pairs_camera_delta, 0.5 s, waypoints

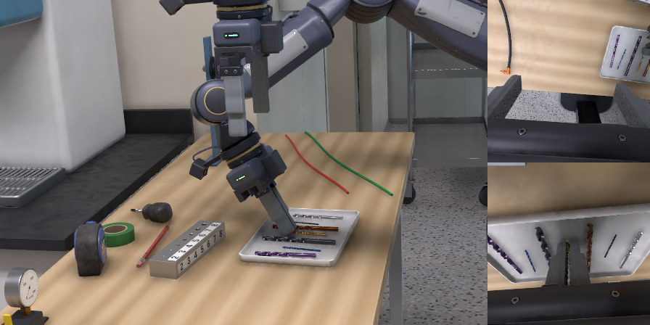R 67 98 1278, 51 86 10, 31 -29 91, 3. L 8 -60 1016, 7 96 28, 25 -29 92, 110. Camera 1327, -7 -96 -28

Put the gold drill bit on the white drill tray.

R: position x=-2 y=-18 z=-6 grip=+11 | L: position x=+0 y=+0 z=+0 rotation rx=+0.0 ry=+0.0 rz=+0.1
